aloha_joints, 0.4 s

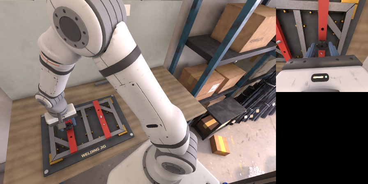R joints -29 33 117 -1 30 -145, 470 224 59, 0 -1 -100, 10 99 -1, 46. Torso joints 562. Base. Camera 57 222 671, 46 -51 -73, -65 -76 12
[-0.503, 0.579, 2.041, -0.011, 0.522, -2.527, 0.42, 0.562, 0.000, 0.000, 0.000]

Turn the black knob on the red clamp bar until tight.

[-0.502, 0.579, 2.039, -0.012, 0.525, -2.481, 0.06, 0.562, 0.000, 0.000, 0.000]
